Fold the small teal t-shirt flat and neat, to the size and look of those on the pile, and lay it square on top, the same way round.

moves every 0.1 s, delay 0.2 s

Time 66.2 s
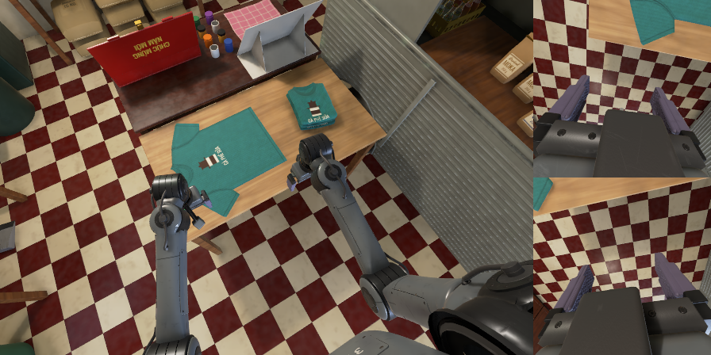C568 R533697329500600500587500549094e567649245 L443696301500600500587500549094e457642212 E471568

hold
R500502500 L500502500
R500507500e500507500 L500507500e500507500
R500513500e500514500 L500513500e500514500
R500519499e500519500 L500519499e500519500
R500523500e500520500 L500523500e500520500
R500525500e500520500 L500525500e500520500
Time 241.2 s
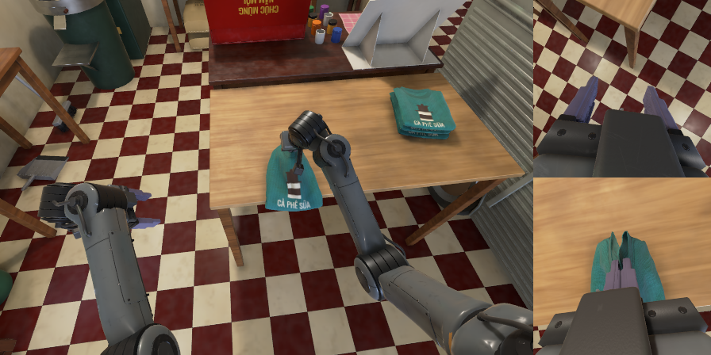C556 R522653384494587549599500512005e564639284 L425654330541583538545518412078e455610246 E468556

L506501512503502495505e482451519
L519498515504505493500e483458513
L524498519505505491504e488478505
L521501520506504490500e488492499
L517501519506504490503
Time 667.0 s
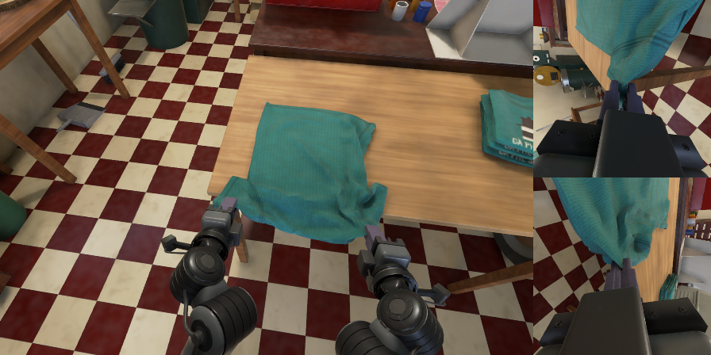C558 R559633300512553584507415553005e568651194 L480632316512553584493585447014e454650210 E508558

hold
hold
hold
L500500500500500500508
hold
L500499500500500500510
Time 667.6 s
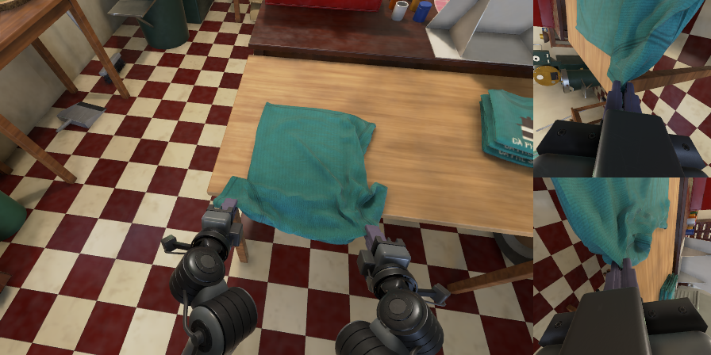C558 R559633300511553584507415553005e568651194 L481632316512553584493585447014e455650210 E508558

L500498499e498501504
L500497499500500500511e497501506
L499497499
L499496500501501499507
L498494500503504498500e486503495
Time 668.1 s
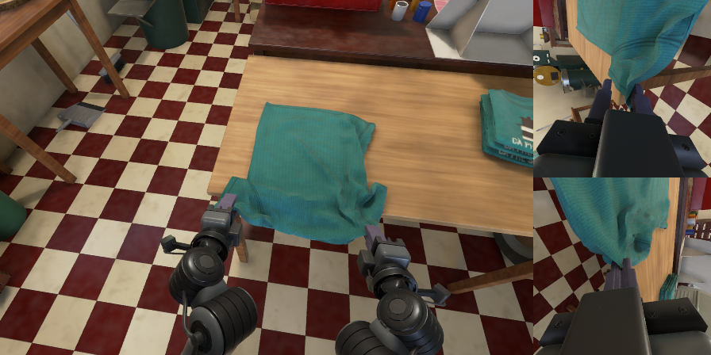C558 R559633300511553584507415553005e568651194 L480631316512553584492585447036e454650212 E508558

L496492500504506497503e472505491
R499500499 L493492500504507497500e456505491
L490491501504507497500e438502491
L492490501504506497504e434498490
L495491500504506497500e445494488
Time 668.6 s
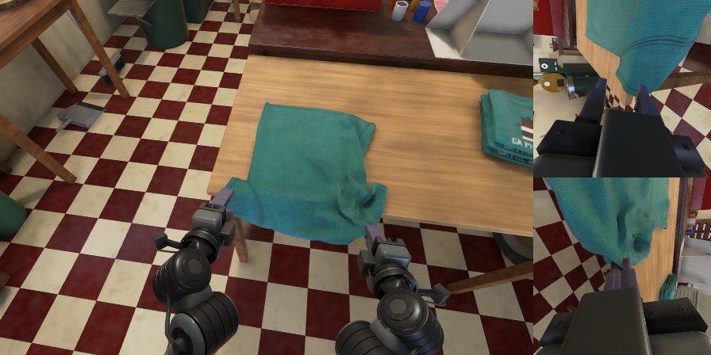C558 R559632300511553584507415553005e568651194 L478627316522548585492588453046e435651208 E508558

L499493499503506497500e460494488
L500495498503506497500e472494492
L501497499502505498505
L502496504500503500500
L504493512499500501505
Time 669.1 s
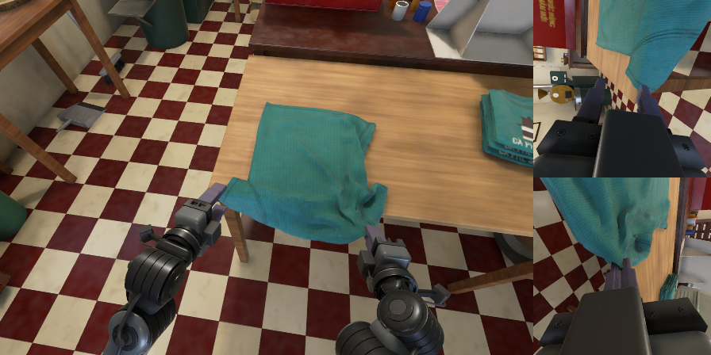C558 R559633300511553584507415553005e568651194 L475624316533541585491591459055e415649205 E508558

L506492521
L508493528499500501505
L509493533
L509494537499500501506
L510495540498499501500
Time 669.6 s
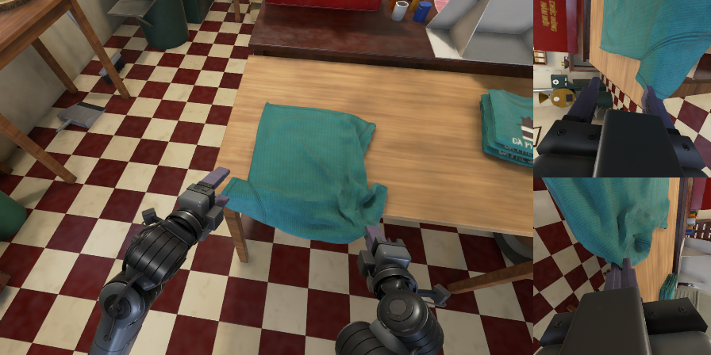C558 R559633300512553584507415553005e568651194 L478620326533543584489590458065e424650220 E508558

L511495541498499501505
L511495541499500501500
L511497539499500501504
L511498537499499502500
L512499536498498502500
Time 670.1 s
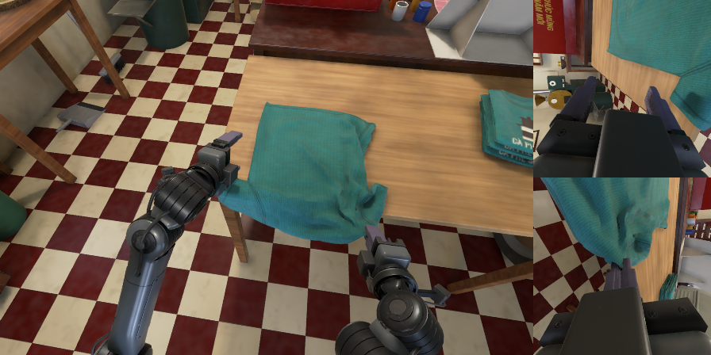C558 R559633300512553584507415553005e568651194 L484618349531546583488589455080e433645242 E508558

L513501537496496502500
L516502538495495502505
L519501539495495502500
L520501539495495502500
L520502538495495502500
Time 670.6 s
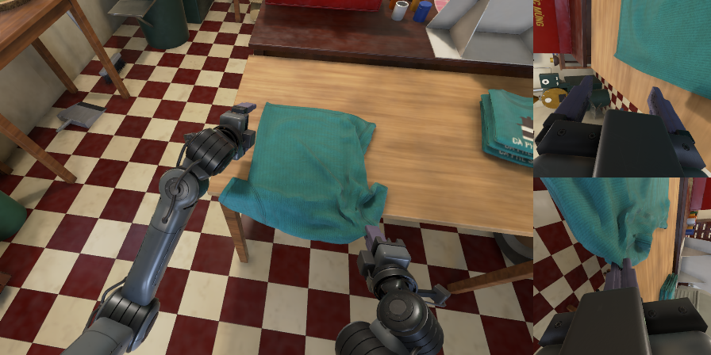C558 R559633300512553584507415553005e568651194 L492618370524553581488585448085e436633264 E508558

L519502534495495502504
L517502529495495502500
L512503524495495502500
L508503517496496502500
L504505510497497501500
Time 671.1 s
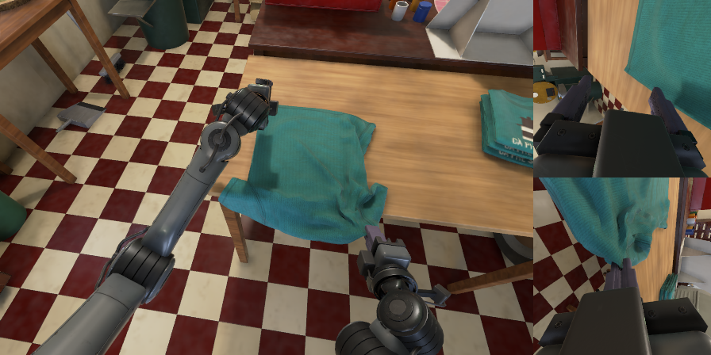C558 R559633300512553584507415553005e568651194 L502619389514562577490579439089e446616279 E508558

L502508506
L501511504
L501513503e503503497
L501513502
L501512501
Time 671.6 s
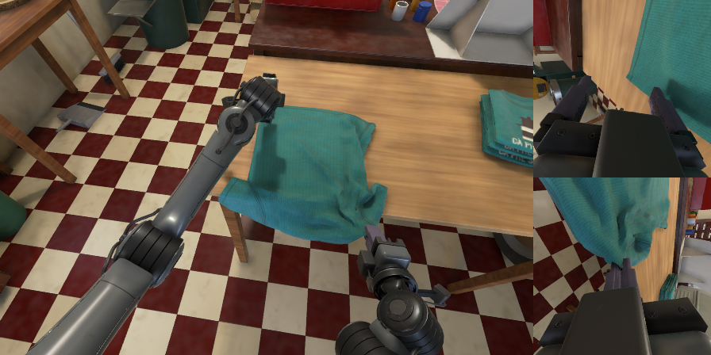C558 R559633300511553584507415553005e568651194 L504623394510565576491576436089e449613281 E508558

L500509501
L500506501
L500504500
hold
hold
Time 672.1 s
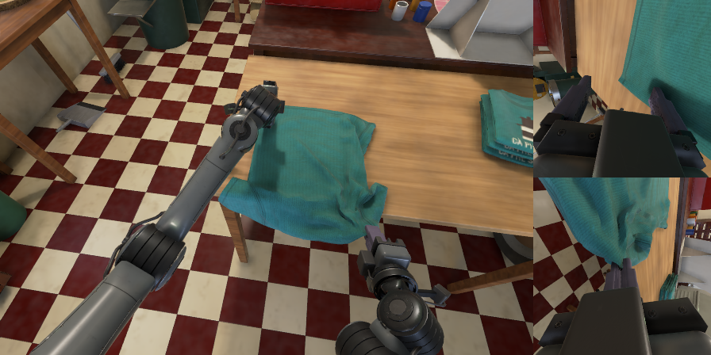C558 R559633300511553584507415553005e568651194 L504628395511564576491576436089e449614280 E508558

R500500500500500500497
Re496501498
Re492501496 L500503500
R500500499500500500507
R500500499500500500510
R501500500501500500505e495500498
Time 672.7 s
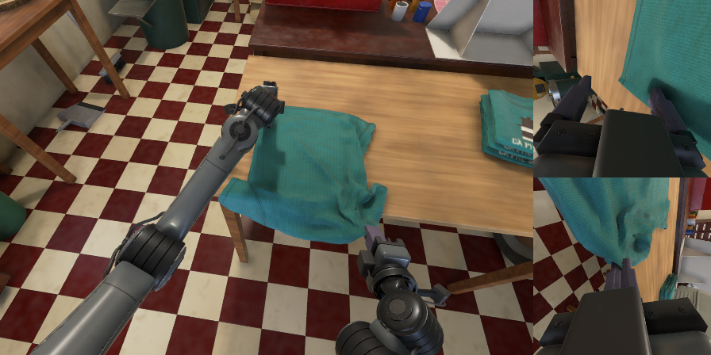C558 R559633300511554584507416553003e566651193 L504628395511565576491576436089e449614280 E508558

Re490501496
R500500499500500500500e492500498
Re497499500
hold
R500500500500500500508
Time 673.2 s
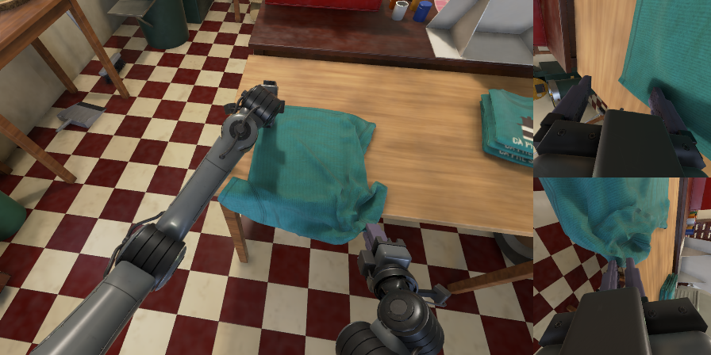C558 R559632300511553584507415553010e563651192 L504627395511565576491576436089e449614280 E508558

hold
R500500499e491500497
Re490500496
R500500499500500500509
hold
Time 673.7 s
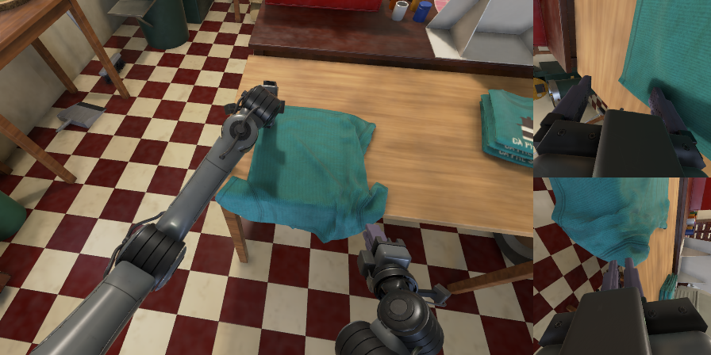C558 R559632300511553584507415553015e560651191 L504628395511565576491576436089e449614280 E508558

R500499500500500500511e490500498
Re488500498
R499500499500500500514
R500499499e493500499
R501499499500500500507e489500499
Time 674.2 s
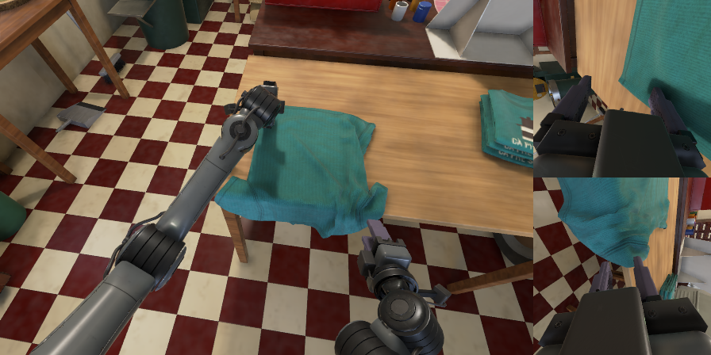C558 R559632300511553584507415553042e558651190 L504628395511564576491576436089e450614280 E508558

R501498500501500500500e499500496
R502497500501499500500e514500492
R506496501501498501500e523499487
R508496502501498501500e527498484
R509494503502498501500e533496481
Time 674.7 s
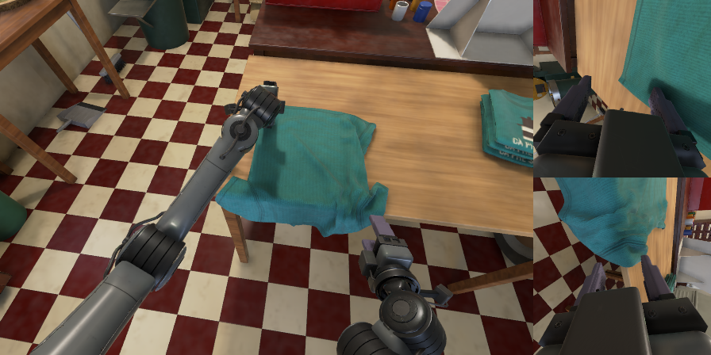C558 R560631300510552585507415552056e560651187 L504628395511564576491576436089e449614280 E508558

R508494503502498501503e538493479
R506495502501498501500e523494482 L500503499
R504495502501498501500e497499488
R504498501501498500500e478503495
R504497501501498500500e466506504
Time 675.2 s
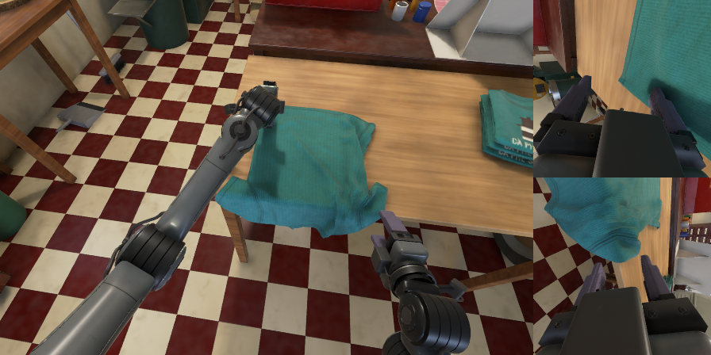C558 R565628302507550586507414550059e572649179 L504628395511564576491576436089e449614280 E508558

R505498499e461505513
R505498500500498501500e469505520
R505498500e481503526
R507497502501498501500e497502532
R511495505501497501500e520501538
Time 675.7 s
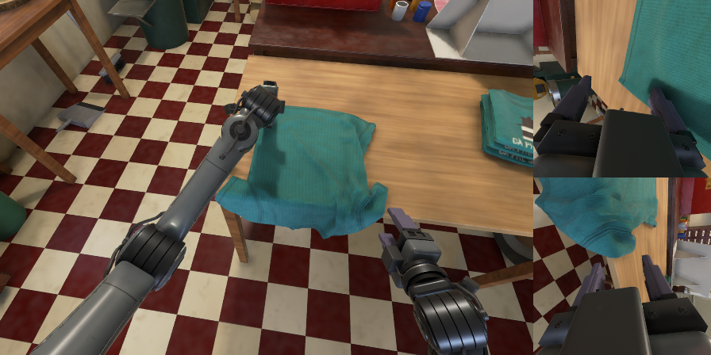C558 R569627302504549587506413549059e557651187 L504628395511564576491577436089e449614280 E508558

R515493508501496501503e542498533
R513492510501496501500e552494522
R507493512500496501506e550491516
R501492516499497501500e545488518
R498492521499498500510e541484522
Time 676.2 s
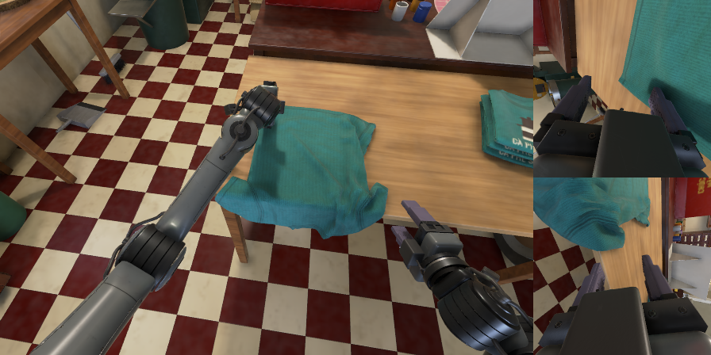C558 R575622306499547588505412547059e576649201 L504627395511564576491576436089e449614280 E508558

R495492525498498500500e540482526
R494492528498498500503e538478529
R494491531499498500500e534476529
R493492533499498500504e527476530
R494493534498498500500e512481532
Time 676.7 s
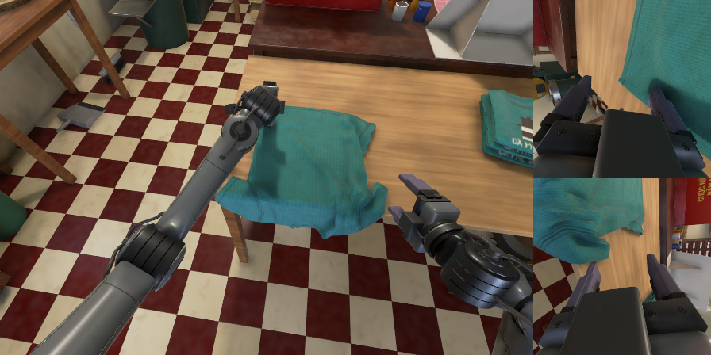C558 R573618320495550587504413550072e598639216 L504628395511564576491577436089e449614280 E508558

R495494535498498500504
R495496535
R498497535499499500500
R502499535498500499500
R505500536497502499504
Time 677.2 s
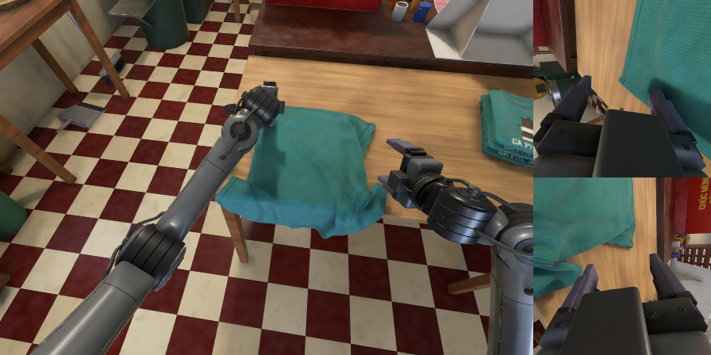C558 R570615340493552585502415553080e599630232 L504628395511564576491577436089e449614280 E508558

R507501540497504499500
R508502543497505498500
R508502545496506498500
R508502545496506499504
R507503542497506499500
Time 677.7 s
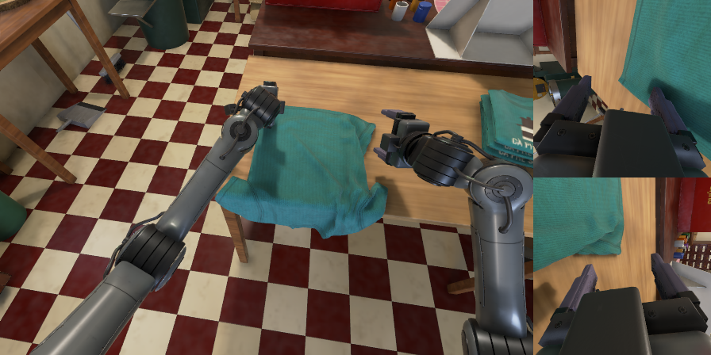C558 R574615362499558582503418558084e596620248 L504628395511564576491577436089e449614280 E508558

R506504537497505498500
R505504530497505498500
R505504523497505499500
R503507514498504499500
R502508507499502499503
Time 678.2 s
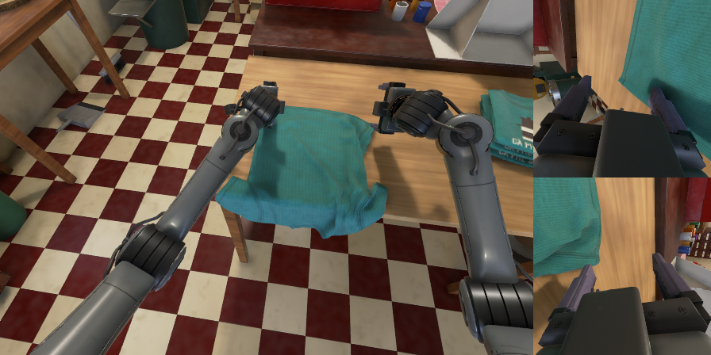C558 R578617383509563577508422563088e592607261 L504628395511564576491577436089e449614280 E508558

R501511503
R500512502
R500513501
R501513501
R500512501
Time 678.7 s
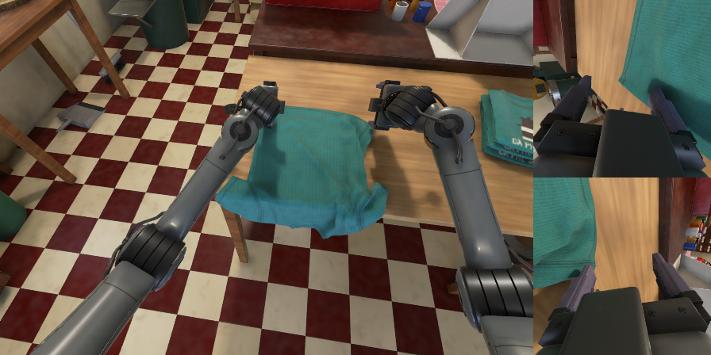C558 R578622387511564576509423564091e591606262 L504628395511564576491577436089e449614280 E508558

R500510500
R501508499
R500506499
R500503500
hold
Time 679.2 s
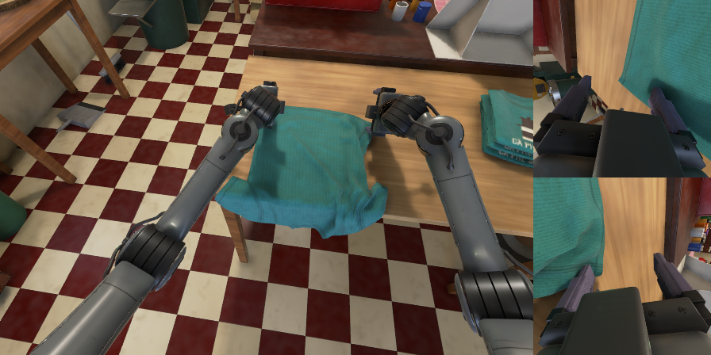C558 R579628387511564576509423563090e591607261 L504628395511564576491577436089e449614280 E508558

hold
R500502501 L500503500
R501502502 L500503501
R503501504501500500500 L500503502501500500500
R504501507 L500503504
R505501509501500500500 L500503505
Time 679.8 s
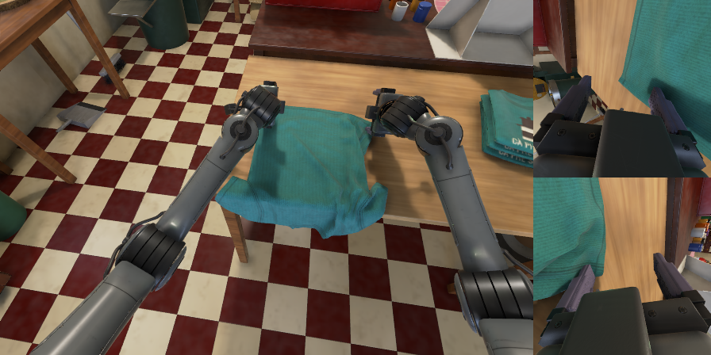C558 R579628388511564576509423563090e591607261 L504628395511564576491577436089e449614280 E508558

R505501510502500500500 L500502507501500500500
R505501511 L500502508502500500500
R505501512502500499500 L500502507
R505501512502500499500 L500502508501500500500
R505501511502500499500 L500502508502500500500
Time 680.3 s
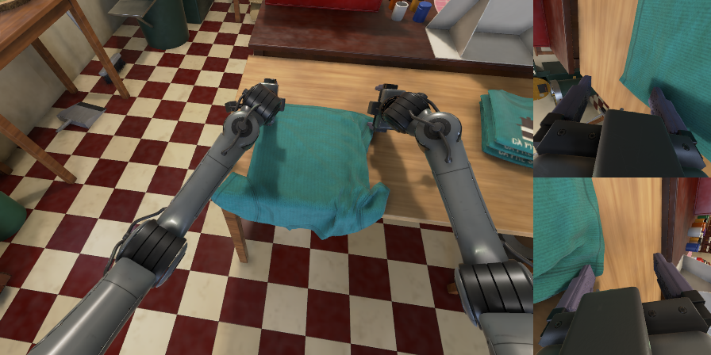C558 R582627394511562578509422562090e589603264 L504628399511563577491578438089e451611282 E508558

R505501511502500499500 L500502508
R504501511502500500500 L500502508501500500500
R503501511502500500500 L500502508502500500500
R503501511502500499500 L500502508
R503501510502500499500 L500502508502500499500
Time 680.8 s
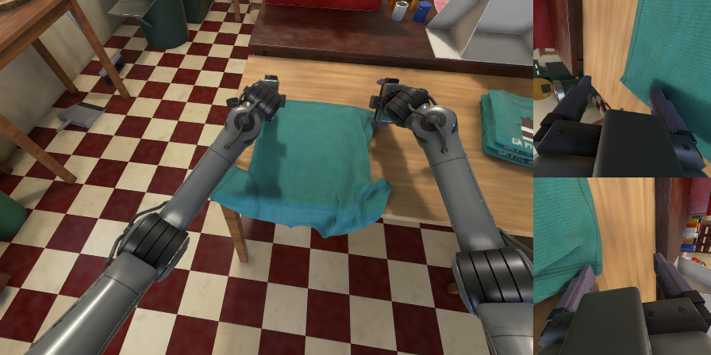C558 R584627400511559580508419559090e586598268 L505627403511561578491579440089e452608283 E508558

R503500509502501500500 L501502509502500499500
R502501509503500500500 L501502508502500500500
R502500510503500499500 L500502508502500500500
R502501509502500499500 L500502508502500500500
R502501509502500499500 L500502509502500500500
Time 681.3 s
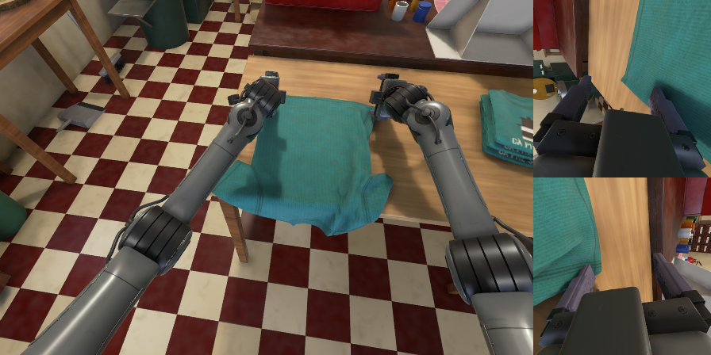C558 R586627406512556582508417555090e582593271 L506627407512558581492581442089e454604285 E508558

R502500509502500499500 L500502509502500500500
R502500508503500500500 L500502508502500500500
R502500507 L500502507502500500500
R501498507502500499500e480482507 L500502507
R502492507504500499500e484487507 L499502506501499500500
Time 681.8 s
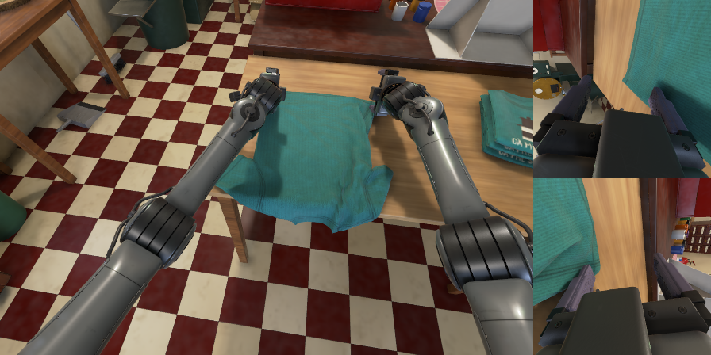C558 R587626410512552584507415552090e575585275 L506627412512555583492583445089e457599287 E508558

R502494505e489491503 L499502504
R500503500500501500500e492495503 L500503503501500500500
R497510498e494503499 L500503502
Re497508498 L499503501
L499503501
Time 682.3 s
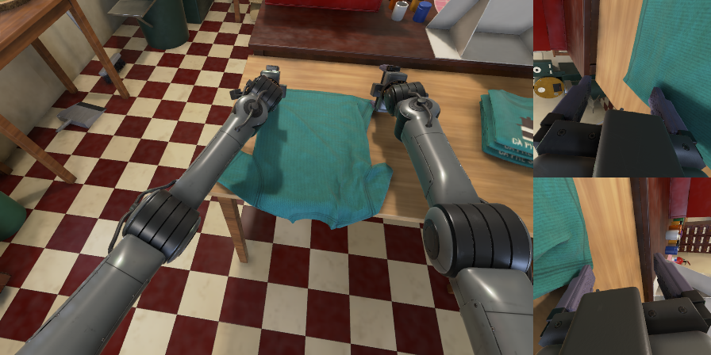C558 R587626413513550586507413549091e569581277 L506627415512554584492584447089e460595288 E508558

hold
hold
hold
hold
R500500499 L499501500
R500496499e500496499 L499497500e501495499
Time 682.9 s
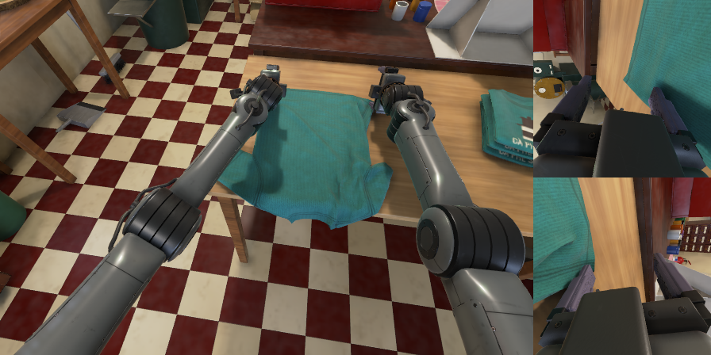C558 R587626413513550586507413549090e569583277 L506626415512554584492584447089e460594288 E508558

R500489499e500486500 L499491500e501488499
R500481500e500481500 L500483501501500500500e500482500
R500477501e500483499 L500477501e499480500
R500473500e501491497 L500473500e498479500
R500473500e501490497 L500473500e499478501
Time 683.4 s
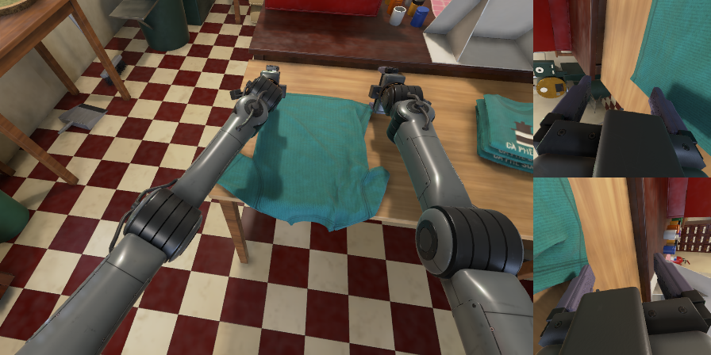C558 R587626413513550586507413549091e569584277 L506627415512553584492585447089e460594288 E508558

R500479499e500483499 L500479500e500479500
R500480500e500480500 L500480500e500480500
R499481500e500479500 L500481500e500480500
R500481500e500478500 L500481500e500480500
R500479500e500480500 L500479500e500480500
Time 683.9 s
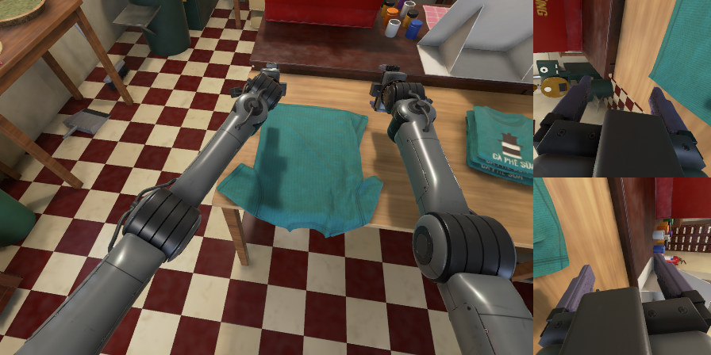C558 R587625412513550586507413549091e569587276 L506625415512553584492585447089e460594288 E508558

R500480500e500480500 L500481500e500480500
R500481500e500479500 L500481500e500480500
R500481500e500479500 L500481500e500480500
R500480500e500481500 L500480500e500480500
R500480500e500481500 L500480500e500480500
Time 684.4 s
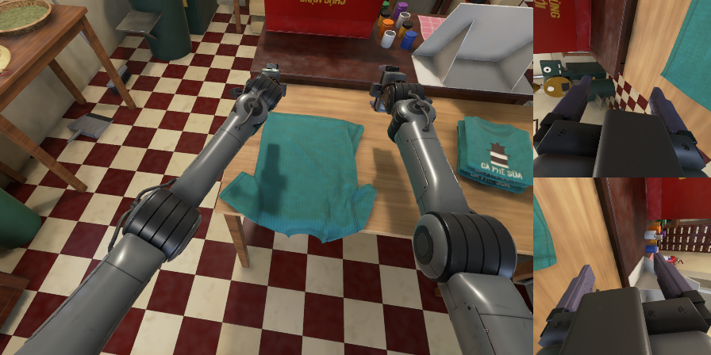C558 R587625412513550586507413549091e569586276 L506626415512553584492585447089e460594288 E508558

R500482500e500478501 L500482500e501480500
R500487500e499467503 L500487500e502481499
R500493500e499476503 L500493500e501488499
hold
hold
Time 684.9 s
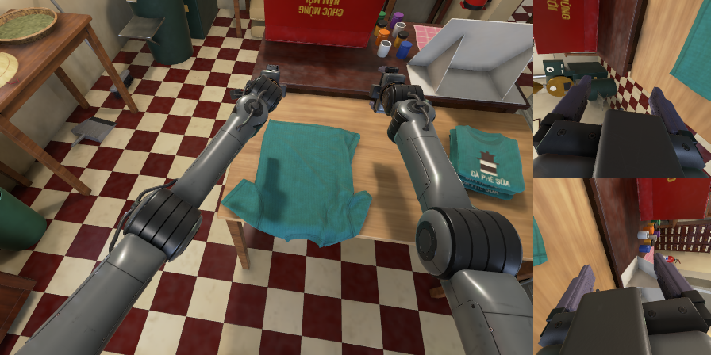C558 R587626413513550586507413549091e569583277 L506627415512553584492585448089e460594287 E508558

hold
hold
hold
R500501497499500500500 L499501496499500500500
R499503491498500500496 L498503492498500500495
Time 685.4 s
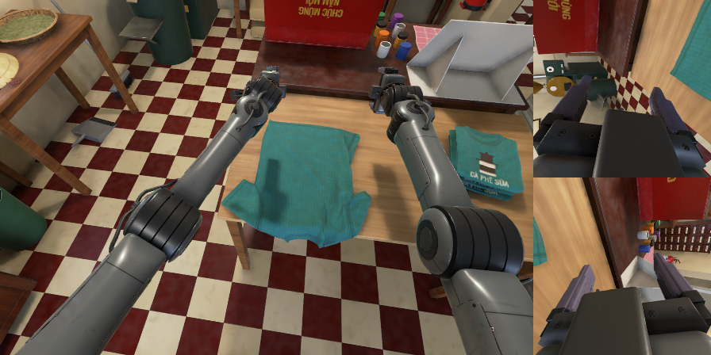C558 R587626413513550586507413549091e569583277 L506627415512553584492585447089e460594288 E508558

R498506483497500500500 L496505487497500500500
R498506479496499501492 L495505484496500500488
R499507475494499501500 L494507481495500501500
R499508471493500501495 L494508477494500501492
R498510467493500501500 L492510473493500501500
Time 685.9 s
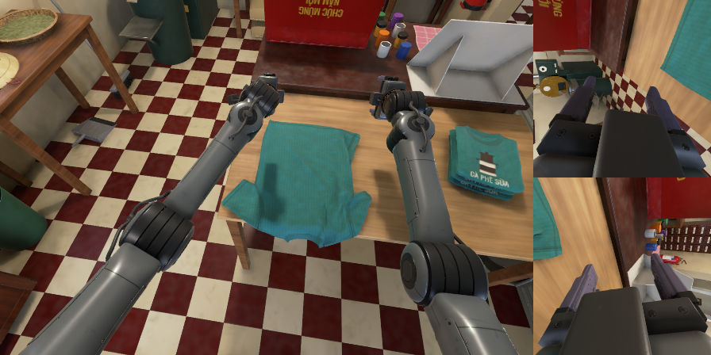C558 R586629403512556582508417556083e570606268 L504630408511559580492581442077e454605285 E508558

R498512464492500501495e497530480 L491511471492500501492
R498512464491500501500 L490511471492500501500
R497512467491500502495 L491511472492500501491
R498512468491500502500 L492512472492500501500
R498512469491500501495 L492513472492500501492
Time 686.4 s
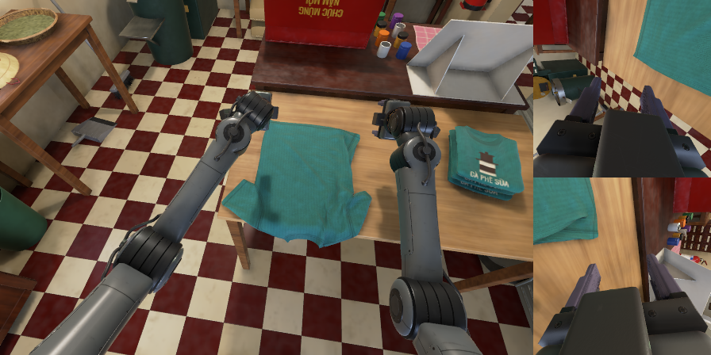C558 R585636384510569572509427568068e569622258 L499635392510570571490572431052e447618278 E508558

R498512470491500501500 L492513474492500501500
R498512471491500501496 L492513475491500501493
R498512473491500502500 L493512475492500501500
R498513475491500502497 L493513475493500501494
R497513475490500501500 L492514476493500502500
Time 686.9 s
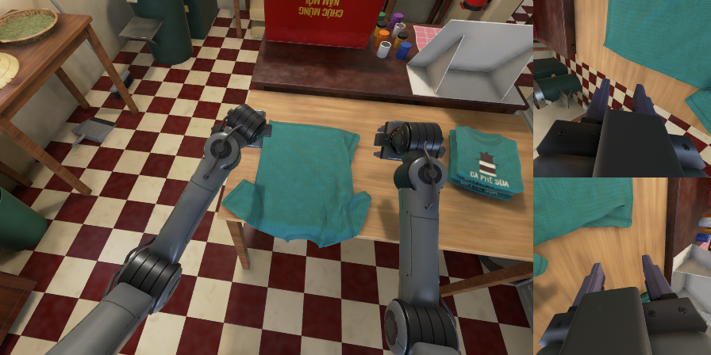C558 R584642367509580559511440579059e568630250 L495642377509580559489560421037e446627270 E508558

R498513475490500501496 L492513477493500501495
R498512477490500501500 L493513478493500501500
R498513477490500502497 L494515477493500501494
R498513478490500502500 L494515478493500501500
R498513478490500501497 L493515479493500501494
